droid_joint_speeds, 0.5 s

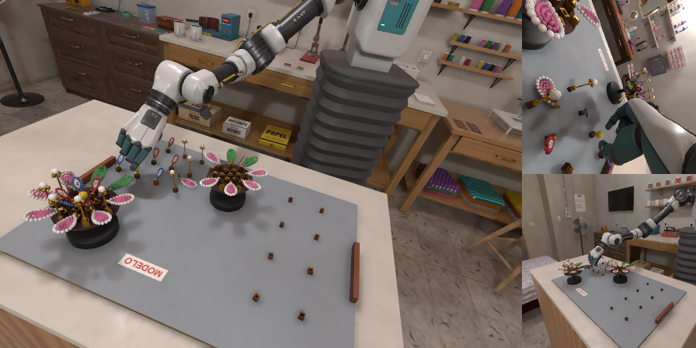R joints 21 41 61 32 -43 -28, 502 -636 58, 6 -42 -91, 100 7 3, 11, tips 15 28 124, 16 65 125, 7 44 74, -10 40 66, -21 39 59. Torso joints 459. Base. Camera 1015 -361 475, -80 5 -60, -7 98 16

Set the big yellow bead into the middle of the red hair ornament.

[0.00, -0.01, -0.02, 0.00, 0.04, -0.01, 0.88, 0.000, 0.000, 0.000, 0.000, 0.000, 0.000, 0.000, 0.000, 0.000, 0.000, 0.000, 0.000, 0.000, 0.000, 0.000, 0.000, 0.000, 0.000, 0.000]
